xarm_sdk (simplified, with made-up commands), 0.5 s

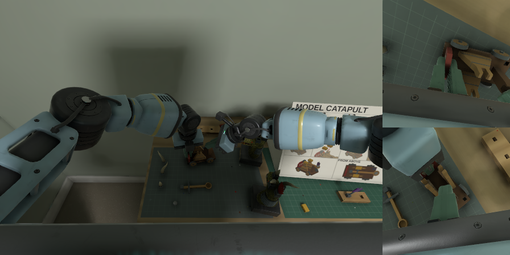R 508 -75 87, 21 61 -76, 95 -33 0, 0. L 497 10 44, -1 0 -100, 19 -98 0, 7. Base. Camera 89 0 642, 68 0 -73, -1 -100 0
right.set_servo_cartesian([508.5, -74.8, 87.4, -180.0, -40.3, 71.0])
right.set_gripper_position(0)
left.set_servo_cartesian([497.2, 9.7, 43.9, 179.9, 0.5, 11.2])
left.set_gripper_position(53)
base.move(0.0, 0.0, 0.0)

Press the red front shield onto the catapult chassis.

right.set_servo_cartesian([509.4, -74.8, 90.3, -180.6, -40.5, 71.3])
right.set_gripper_position(9)
left.set_servo_cartesian([497.3, 9.7, 42.9, 180.0, 0.5, 11.1])
left.set_gripper_position(3)
